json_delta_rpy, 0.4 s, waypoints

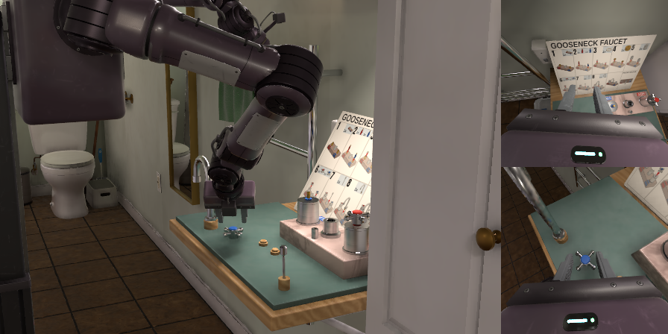R 409 83 65, 30 59 -75, 89 -45 0, 43. L 599 148 351, 65 -13 -75, -20 -98 -1, 34. Base. Camera -127 -1214 522, 40 89 -23, 91 -41 -1

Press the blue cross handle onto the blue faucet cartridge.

{"right": {"position": {"x": 0.6, "y": 1.2, "z": -3.7}}, "left": {"position": {"x": -0.6, "y": -0.6, "z": 0.0}}, "base": {"forward": 0.0, "left": -0.1, "turn_left": 0.0}}
